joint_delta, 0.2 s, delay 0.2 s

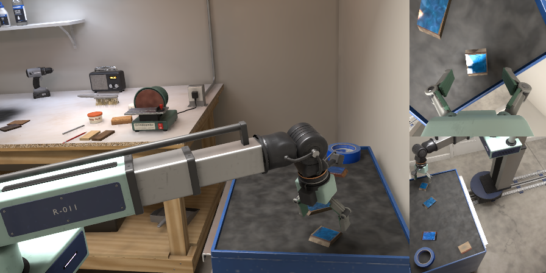R joints -23 94 96 120 10 -79 -34, 711 322 52, 17 26 -95, 83 -56 0, 96. Torso joints 692. Base. Camera 659 -605 590, -22 92 -32, 98 20 -9

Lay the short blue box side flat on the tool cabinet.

R495471505504505526478500 B500500500
